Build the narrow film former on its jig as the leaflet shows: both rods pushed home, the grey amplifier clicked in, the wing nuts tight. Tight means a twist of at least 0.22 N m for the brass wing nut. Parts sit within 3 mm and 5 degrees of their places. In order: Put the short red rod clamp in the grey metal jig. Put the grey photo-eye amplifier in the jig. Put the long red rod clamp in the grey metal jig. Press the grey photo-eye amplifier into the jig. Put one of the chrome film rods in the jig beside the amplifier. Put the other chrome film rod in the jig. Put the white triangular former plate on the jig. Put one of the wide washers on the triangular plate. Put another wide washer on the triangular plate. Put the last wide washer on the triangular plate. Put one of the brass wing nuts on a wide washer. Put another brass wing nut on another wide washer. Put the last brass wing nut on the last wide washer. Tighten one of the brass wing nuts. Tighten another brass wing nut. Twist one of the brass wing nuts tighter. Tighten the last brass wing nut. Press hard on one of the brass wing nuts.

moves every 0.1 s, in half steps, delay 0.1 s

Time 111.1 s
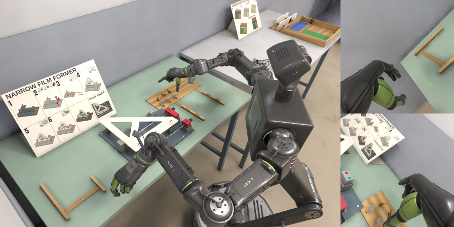C542 R507707544470594516410466528071t515488623i516605624m506543578r490540566l478539559e603680578 L463711382488598485580518557043t515482624i524425626m506424625r490460566l479461559e539680346

Rt500503501i500497501
R499508499497504497500t500511501i500489501
R493522499494510492500i500489501
R484540499490518488500t500511499i500488497
R479550499488522483500t500509495i500487488
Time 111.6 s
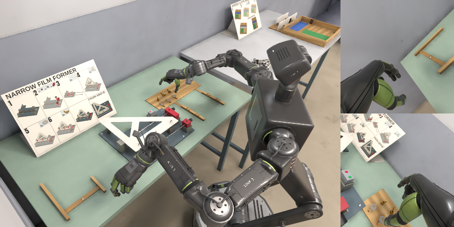C542 R505712544476596514411472536053t515500624i516592625m506543574r490540566l478539559e598683577 L463711382488598485580518557043t515482624i524425626m506424625r490460566l479461559e539680346

R479554499485524481500t500511489i500486483
R479554499485524481500t500512484i500489486
R480554498487524482500t501510487i501490494
R482552499488524483500t501513493i501491499
R484544499488520486500t501510497i501495500
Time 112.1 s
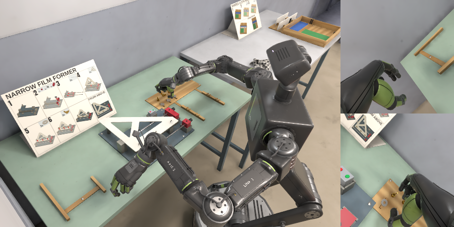C542 R500728544495600504418494557024t516518607i517572608m506543574r490540566l478539559e586690571 L463711382488598485580518557043t515482624i524425626m506424625r490460566l479461559e539680346

R490530499491514489500t500501499i501497499
R496514499t500503498i501492497m500500498r500500498l500500499
R500504500t500499500i500499500m500501500r499500500l501500500
Rt500503500m500500501
Rm500500501r500500501l500500501
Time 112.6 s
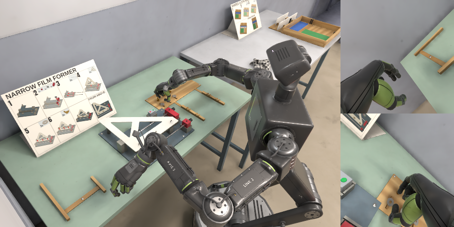C542 R498732543501600501422500563017t517524606i517567607m506544574r490540566l479539559e583692569 L463711382488598485580518557043t515482624i524425626m506424625r490460566l479461559e539680346

hold
hold
hold
R501496499
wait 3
R501518501500502500500
R501536501e501508499
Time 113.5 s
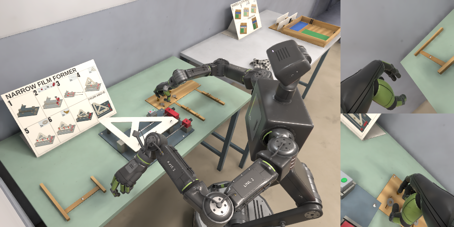C542 R498734543500600501422500563016t517525606i517569608m506543574r490540566l478539560e583692569 L463711382488598485580518557043t515482624i524425626m506424625r490460566l479461559e539680346

R503542503499502501500
R503536503
R503528500
R503520500
R501510499
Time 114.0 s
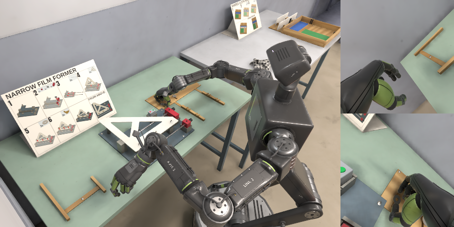C542 R498743544500600500423500564016t517525606i517569608m506543574r490540566l478539560e584695568 L463711382488598485580518557043t515482624i524425626m506424625r490460566l479461559e539680346

hold
Rt501505500i500495500
R503500500
hold
Ri500495500
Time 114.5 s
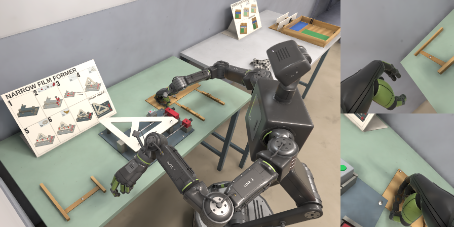C542 R498743544500600500423500564010t517529606i518564607m506543574r490540566l478539560e584695568 L463711382488598485580518557043t515482624i524425626m506424625r490460566l479461559e539680346

hold
Rt500498500i500499500
Rt500501499i500498499m500500498r500501498l501500498
Rm500500497r500500497
Rt500503499i500496499m500500497r500500497l501500497
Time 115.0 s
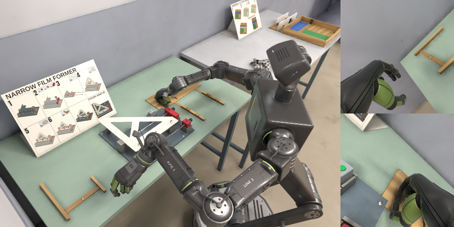C542 R498743544500600500423500564009t517529606i518563607m506543572r490540564l479539558e584695568 L463711382488598485580518557043t515482624i524425626m506424625r490460566l479461559e539680346

R503494500t500503499i501496499m500500497r500500497
R503486500m500500497r500500497l501500497
R501474501i501495498m500500497r500500497
R500466500m500500497r500500497l500500498
R501466499
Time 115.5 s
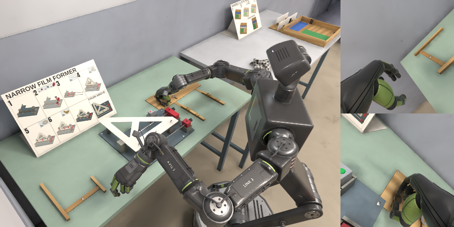C542 R498738544500600500423500564009t518530607i518563608m506543567r490540560l479539554e584694569 L463711382488598485580518557043t515482624i524425626m506424625r490460566l479461559e539680346

R501468499m500501497r500501498l500501498
R503480500
hold
Rr499501499l500501499
R500498500
R500494497501500501500
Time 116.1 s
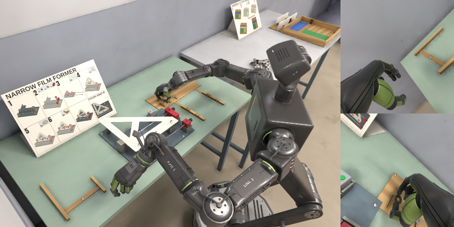C542 R498735544500600500423500564009t518530607i518563608m506544565r490541558l479541552e583692569 L463711382488598485580518557043t515482624i524425626m506424625r490460566l479461559e539680346

R498478482503498506500
R493460463505494513500
R487440444505490518500
R486428431506486522500e473488488
R482430420503484523500e464486483
